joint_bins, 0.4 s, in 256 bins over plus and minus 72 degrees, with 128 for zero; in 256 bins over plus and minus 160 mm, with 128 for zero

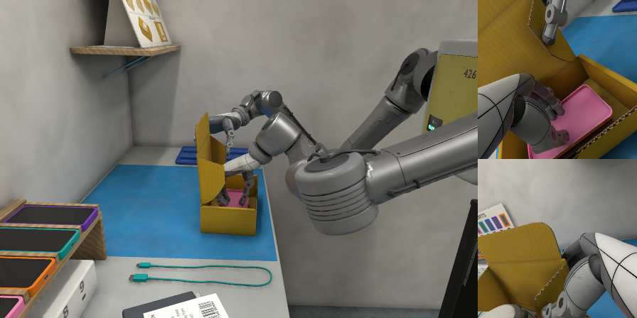R joints 24 14 4 114 48 -77 42, 670 -167 1014, 10 81 -58, 99 -6 9, 46, tips 12 8 134, 25 70 135, 6 69 135, -11 69 131. L joints 66 23 -81 105 29 -84 90, 600 -87 895, 0 0 -100, -99 16 0, 24, tips 15 -31 134, 25 -71 135, 6 -72 135, -11 -72 132. Torso joints 746. Base. Camera 591 745 1316, 0 -94 -34, -100 -1 3

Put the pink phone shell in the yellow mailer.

125 127 128 131 127 132 124 72 129 134 128 128 123 128 128 126 128 128 124 128 128 128 128 128 128 128 128 66 128 128 128 128 128 128 129 128 128 128 128 128 128 128 128 128
